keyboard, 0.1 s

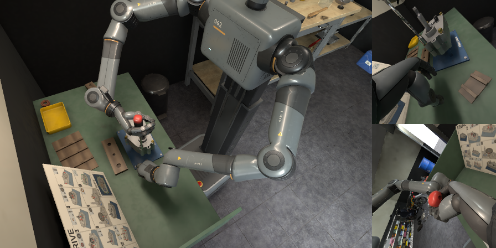R -57 672 464, 99 0 11, 11 34 -93, 0, tips 17 42 122, 24 53 123, 6 52 123, -14 59 121. L -58 927 365, 0 100 0, 79 0 -62, 58, tips 16 -9 124, 27 -84 125, 6 -84 125, -13 -40 67. Base. Camera 1807, 8 82 57, 99 -10 0

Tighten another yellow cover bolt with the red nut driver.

-
